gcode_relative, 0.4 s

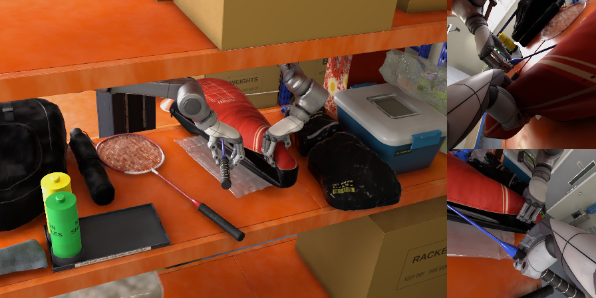R 693 -251 119, 4 -5 -100, 62 79 -2, 19, tips 16 32 133, 21 68 135, 6 66 135, -12 65 131. L 760 -99 87, 13 -15 -98, 30 95 -11, 14, tips 15 -28 134, 24 -60 134, 8 -56 138, -12 -66 131. Base. Camera 1604 -1269 1064, -56 62 -55, 72 69 5

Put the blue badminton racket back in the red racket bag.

T1 G91 G1 X-21.5 Y31.8 Z-8.5 A2.0 B-1.7 C4.4 S4.0
T1 M100 (thumb) 0.0 -1.0 0.0
T1 M100 (index) 1.1 3.1 2.0
T2 G91 G1 X0.0 Y0.0 Z0.0 A0.0 B0.0 C0.0 S3.3
T2 M100 (thumb) -2.0 13.6 5.3
T2 M100 (index) 0.5 -8.0 2.6
T2 M100 (middle) 0.5 -4.9 2.1
T2 M100 (ring) -0.1 -1.1 0.7
